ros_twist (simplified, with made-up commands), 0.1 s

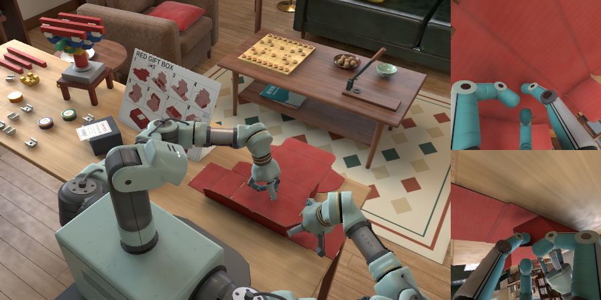R 506 -117 804, 21 44 -87, -15 90 42, 9, tips 0 0 147, 17 9 108, -16 9 108. L 591 47 758, 7 -26 -96, 97 -20 13, 10, tips 0 -1 146, 16 -10 108, -16 -10 108. Base. Camera -249 -412 1806, 59 46 -67, 61 -79 0

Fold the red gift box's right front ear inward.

right_twist: {linear: {x: 0.009, y: 0.123, z: 0.016}, angular: {x: -0.13, y: 0.43, z: 0.10}}
right_gripper: {position: 0.009}
right_thumb: {thumb_x: 0.000, thumb_y: 0.000, thumb_z: 0.000}
right_index: {index_x: 0.000, index_y: 0.000, index_z: 0.000}
right_middle: {middle_x: 0.000, middle_y: 0.000, middle_z: 0.000}
left_twist: {linear: {x: 0.000, y: 0.000, z: 0.000}, angular: {x: 0.00, y: 0.00, z: 0.00}}
left_gripper: {position: 0.015}
left_thumb: {thumb_x: 0.000, thumb_y: 0.000, thumb_z: 0.000}
left_index: {index_x: 0.000, index_y: 0.000, index_z: 0.000}
left_middle: {middle_x: 0.000, middle_y: 0.000, middle_z: 0.000}
cmd_vel: {linear: {x: 0.000, y: 0.000}, angular: {z: 0.00}}
